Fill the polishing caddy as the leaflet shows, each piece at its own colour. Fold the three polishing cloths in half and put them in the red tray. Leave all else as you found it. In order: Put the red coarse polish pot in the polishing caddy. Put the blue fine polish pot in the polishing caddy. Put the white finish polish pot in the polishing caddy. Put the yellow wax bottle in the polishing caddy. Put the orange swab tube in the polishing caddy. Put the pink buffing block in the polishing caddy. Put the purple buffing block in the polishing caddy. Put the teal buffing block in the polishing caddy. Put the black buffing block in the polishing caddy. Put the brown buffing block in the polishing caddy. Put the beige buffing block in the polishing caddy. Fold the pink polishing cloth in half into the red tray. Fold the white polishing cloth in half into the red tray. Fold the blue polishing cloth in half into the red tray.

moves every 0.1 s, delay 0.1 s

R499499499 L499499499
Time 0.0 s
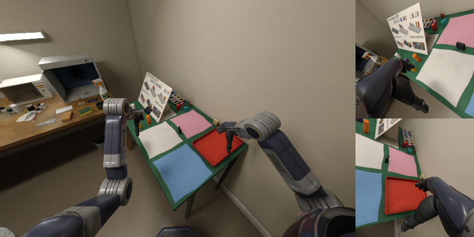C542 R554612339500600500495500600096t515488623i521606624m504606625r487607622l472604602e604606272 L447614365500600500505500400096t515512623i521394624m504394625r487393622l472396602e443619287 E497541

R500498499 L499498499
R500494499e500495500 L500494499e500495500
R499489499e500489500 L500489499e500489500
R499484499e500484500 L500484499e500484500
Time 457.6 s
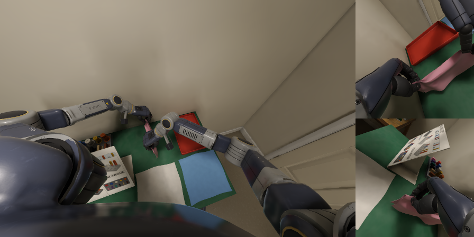C556 R464662310500600500403500475000t517551620i522562626m504558625r487553622l472555609e558610286 L448662354500600500406500467001t516459624i522444626m504444626r488451621l472449609e386574291 E512556

hold
hold
hold
hold
R506496500 L506495500501500501500
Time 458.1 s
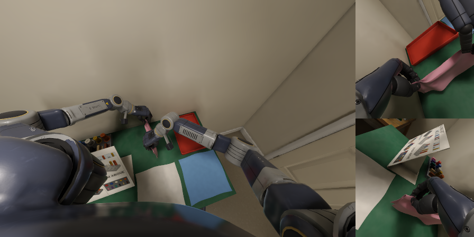C556 R464662310500600500403500475000t517551620i522562626m504558625r487553622l472555609e558610286 L448662354500600500406500467001t516459624i522444626m504444626r488451621l472449609e386574291 E512556

R512493502 L511491501502500501500
R516492504 L515489502502500501500
R516491504e512497501 L516488503503500501500
R517490504e513497501 L517487504503500501500
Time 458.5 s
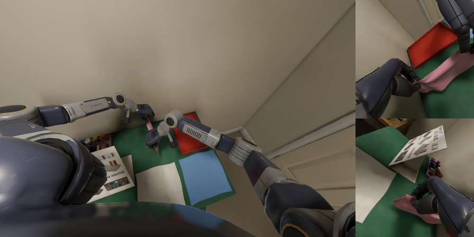C556 R469659312500600500403500475000t517551620i522562626m504558625r487553622l472555609e561610285 L453658355499600502406500467001t516459624i522444626m504444626r488451621l472449609e387570293 E512556

R519490504e513498499 L519487503503500501500
R522491505e514499497 L522488504503500501500e508489514
R524492506e515499497 L524489505504500501500e511489517
R526494507 L526491506504499501500e514487520
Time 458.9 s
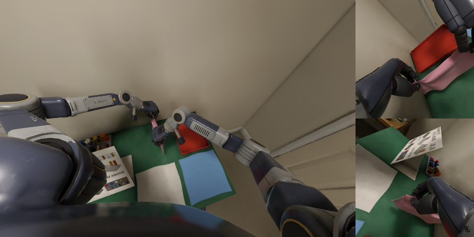C556 R478655315500600500403500475000t517551620i522562626m504558625r487553622l472555609e567609285 L462653358498600507406500467001t516459624i522444626m504444626r488451621l472449609e390565298 E512556

R527495508 L527493507e517490521
R528496508 L528494507501500501500e520493522
R528498507 L528495507e519494520
R527499506 L527496507e521496520
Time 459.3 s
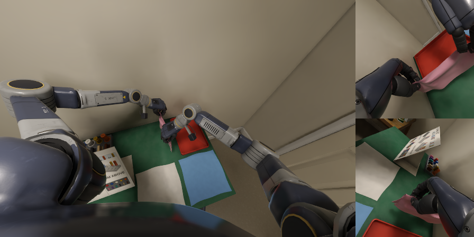C556 R490654318500600500403500475000t517551620i522562626m504558625r487553622l472555609e574610282 L473652361496599510406499466001t516459624i522444626m504444626r488451621l472449609e396561307 E512556

R526498507 L526495507e521494519
R524498507 L525496506
R522499505 L523497506
R520498505 L520497505
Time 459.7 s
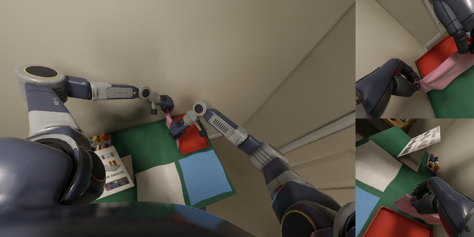C556 R501652322500600500403500475000t517551620i522562626m504558625r487553622l472555609e580609279 L485648365496599510406499466001t516459624i522444626m504444626r488451621l472449609e407556316 E512556

R518499504 L518498504
R516499504 L517499504
R514500503 L515499503
R509500502 L509499502
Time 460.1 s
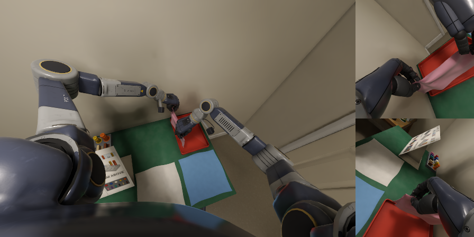C556 R508652324500600500403500475000t517551620i522562626m504558625r487553622l472555609e583609278 L492648367496599510406500466001t516459624i522444626m504444626r488451621l472449609e412555320 E512556

hold
hold
hold
hold
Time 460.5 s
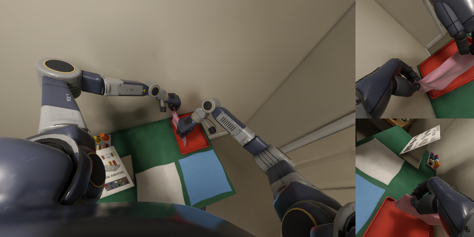C556 R509652325500600500403500475000t517551620i522562626m504558625r487553622l472555609e583609277 L493648368496599510406500466001t516459624i522444626m504444626r488451621l472449609e414555321 E512556

hold
L500500498
hold
hold
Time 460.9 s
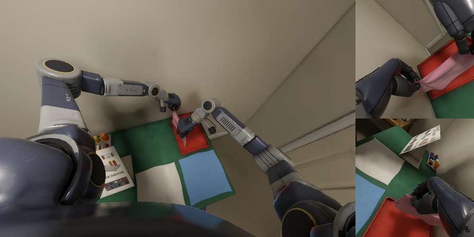C556 R509652325500600500403500475000t517551620i522562626m504558625r487553622l472555609e583609277 L493648367496599510406500466001t516459624i522444626m504444626r488451621l472449609e414555321 E512556

hold
hold
hold
hold
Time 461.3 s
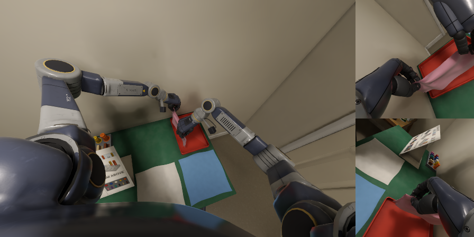C556 R509652325500600500403500475000t517551620i522562626m504558625r487553622l472555609e583609277 L493648367496599510406500466001t516459624i522444626m504444626r488451621l472449609e414555321 E512556

R500504499 L500504499
R500512499e500509500 L500512499e499516500
R500519498e501517500 L500519498e499524500
R501520499e501521500 L500520499e500524500
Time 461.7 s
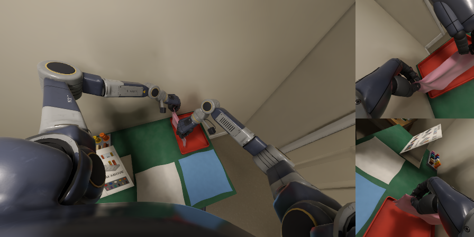C556 R509654325501600500403500475000t517551620i522562626m504558625r487553622l472555609e583608277 L493650367496599510406500466001t516459624i522444626m504444626r488451621l472449609e414556321 E512556

R501516499e501519501 L501516499e500520500
R500509499e501512501 L501509499e500513500
Le500505500
hold
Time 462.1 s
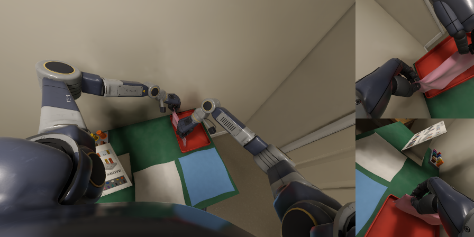C556 R509652324500600500403500475000t517551620i522562626m504558625r487553622l472555609e583609277 L493649367496599510406500466001t516459624i522444626m504444626r488451621l472449609e414556320 E512556

hold
hold
hold
R501500499
hold
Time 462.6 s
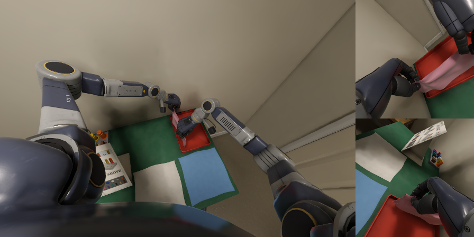C556 R509653325500600500403500475000t517551620i522562626m504558625r487553622l472555609e583609277 L493649367496599510406500466001t516459624i522444626m504444626r488451621l472449609e414557321 E512556

hold
hold
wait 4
R501500497501500501500 L501499498499500499500
R502500495 L501499497497500499500
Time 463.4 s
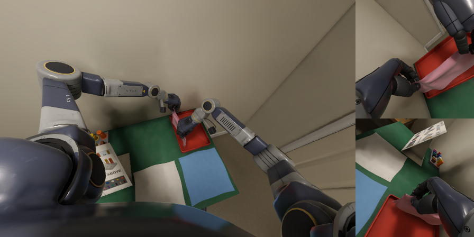C556 R509653325500600500403500475000t517551620i522562626m504558625r487553622l472555609e583609277 L493649367496599510406500466001t516459624i522444626m504444626r488451621l472449609e414557321 E512556

R503500494 L501499497497500499500
R503500495 L502499497496500498500
R503500497 L502500498496500498500
R503501499 L502501499496500498500
